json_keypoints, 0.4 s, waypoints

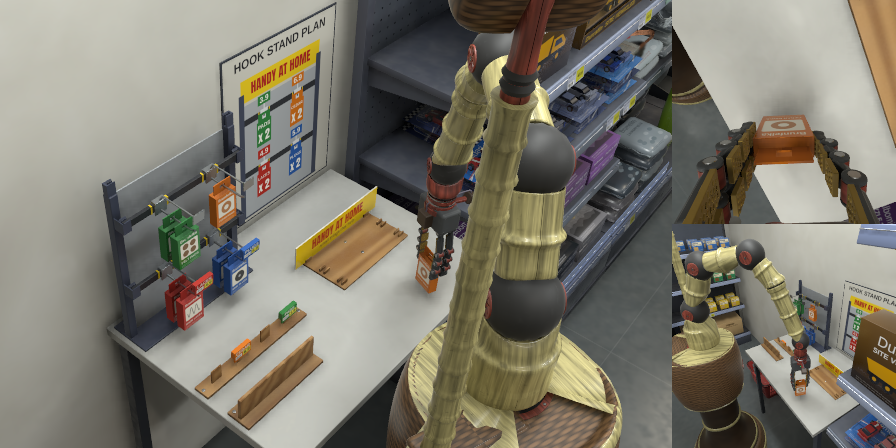R 485 -226 97, 0 0 -100, 100 -6 0, 57. Camera -554 788 1447, 61 -44 -66, -54 -84 6
{"arm": {"points": [484.8, -226.1, 217.3, 446.5, -223.8, 97.3, 523.4, -228.4, 97.4]}}

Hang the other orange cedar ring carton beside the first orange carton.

{"arm": {"points": [500.7, -163.8, 279.7, 463.9, -154.1, 159.8, 536.8, -172.1, 159.5]}}
